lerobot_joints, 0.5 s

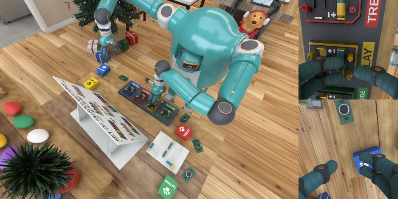R joints 76 104 -56 120 103 -83 39, 389 -381 131, 0 1 -100, 100 -1 0, 32, tips 0 -25 145, 12 24 147, -12 25 147. L joints 94 36 -72 116 -104 92 -74, 379 1 38, 8 0 -100, -99 -13 -8, 13, tips 0 16 130, 12 -14 132, -12 -14 132. Torso joints 436. Base. Camera 757 289 711, -43 -39 -82, -70 71 4
{"right_j1.pos": 76.3, "right_j2.pos": 103.8, "right_j3.pos": -55.6, "right_j4.pos": 120.2, "right_j5.pos": 102.8, "right_j6.pos": -82.9, "right_j7.pos": 38.5, "right_grip.pos": 25, "right_thumb_x.pos": 0.0, "right_thumb_y.pos": -24.9, "right_thumb_z.pos": 145.1, "right_index_x.pos": 11.5, "right_index_y.pos": 24.1, "right_index_z.pos": 146.8, "right_middle_x.pos": -11.5, "right_middle_y.pos": 24.6, "right_middle_z.pos": 146.7, "left_j1.pos": 93.7, "left_j2.pos": 35.8, "left_j3.pos": -71.8, "left_j4.pos": 115.7, "left_j5.pos": -104.1, "left_j6.pos": 92.2, "left_j7.pos": -73.9, "left_grip.pos": 10, "left_thumb_x.pos": 0.0, "left_thumb_y.pos": 15.9, "left_thumb_z.pos": 129.7, "left_index_x.pos": 11.5, "left_index_y.pos": -14.4, "left_index_z.pos": 132.1, "left_middle_x.pos": -11.5, "left_middle_y.pos": -14.1, "left_middle_z.pos": 131.8, "t1.pos": 435.7, "forward.pos": 0.0, "left.pos": 0.0, "turn_left.pos": 0.0}

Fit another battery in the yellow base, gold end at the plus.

{"right_j1.pos": 76.4, "right_j2.pos": 103.7, "right_j3.pos": -55.6, "right_j4.pos": 120.2, "right_j5.pos": 102.8, "right_j6.pos": -82.9, "right_j7.pos": 38.6, "right_grip.pos": 26, "right_thumb_x.pos": 0.0, "right_thumb_y.pos": -25.2, "right_thumb_z.pos": 145.2, "right_index_x.pos": 11.5, "right_index_y.pos": 24.2, "right_index_z.pos": 146.9, "right_middle_x.pos": -11.5, "right_middle_y.pos": 24.4, "right_middle_z.pos": 146.7, "left_j1.pos": 96.2, "left_j2.pos": 38.8, "left_j3.pos": -68.4, "left_j4.pos": 116.1, "left_j5.pos": -99.0, "left_j6.pos": 94.2, "left_j7.pos": -75.9, "left_grip.pos": 12, "left_thumb_x.pos": 0.0, "left_thumb_y.pos": 15.8, "left_thumb_z.pos": 129.7, "left_index_x.pos": 11.5, "left_index_y.pos": -15.3, "left_index_z.pos": 131.8, "left_middle_x.pos": -11.5, "left_middle_y.pos": -16.3, "left_middle_z.pos": 131.8, "t1.pos": 436.0, "forward.pos": 0.2, "left.pos": -0.1, "turn_left.pos": 0.0}
